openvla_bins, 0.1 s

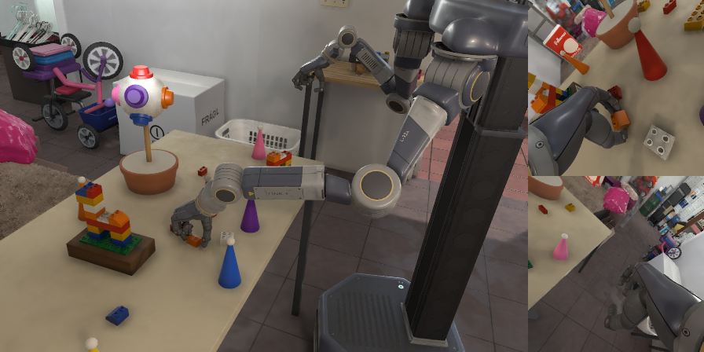R 162 -309 1530, -5 87 49, -96 -18 22, 26, tips 16 19 107, 16 75 108, 6 44 74, -10 40 66, -21 39 60. L -173 155 1044, -5 87 49, 83 31 -46, 41, tips 15 -18 125, 24 -74 126, 6 -73 125, -10 -40 66, -21 -39 60. Base. Camera 1422, 5 -87 -49

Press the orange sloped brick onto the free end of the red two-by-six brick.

128 128 128 128 128 128 69 128 128 128 128 128 128 128 128 128 128 128 128 128 128 128 128 128 128 128 128 128 87 128 127 128 128 129 128 128 129 128 128 128 128 128 128 128 128 128 128
